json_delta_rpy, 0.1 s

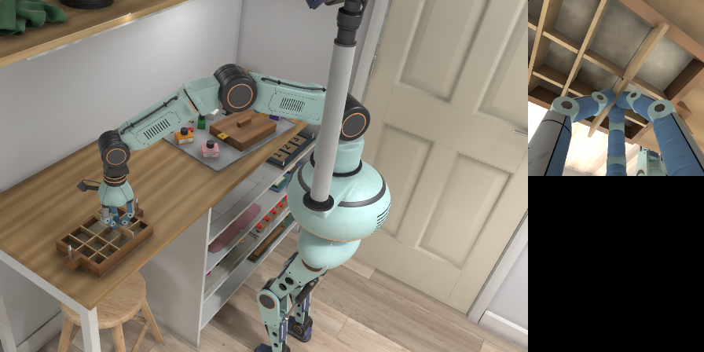R 381 555 64, -1 3 -100, 4 -100 -3, 0, tips 0 -10 147, 5 5 146, -6 4 146. Base. Camera -458 1310 1115, 37 -71 -60, -83 -54 13

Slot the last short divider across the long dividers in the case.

{"arm": {"position": {"x": -0.6, "y": -0.2, "z": -3.2}, "grip": 0.07}}
